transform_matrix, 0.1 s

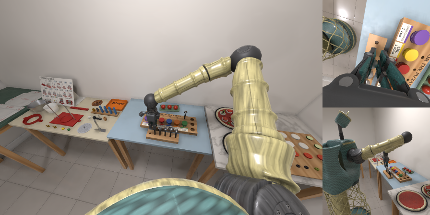R 612 -185 122, 1 0 -100, 82 -57 0, 13. Base. Head -24 41. Camera 128 -35 740, 69 -31 -66, -41 -91 0
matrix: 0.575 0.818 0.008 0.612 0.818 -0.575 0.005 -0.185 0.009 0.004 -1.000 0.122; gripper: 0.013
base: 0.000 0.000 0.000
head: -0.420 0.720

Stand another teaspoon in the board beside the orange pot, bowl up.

matrix: 0.575 0.818 0.009 0.612 0.818 -0.575 0.004 -0.185 0.008 0.005 -1.000 0.154; gripper: 0.007
head: -0.419 0.720
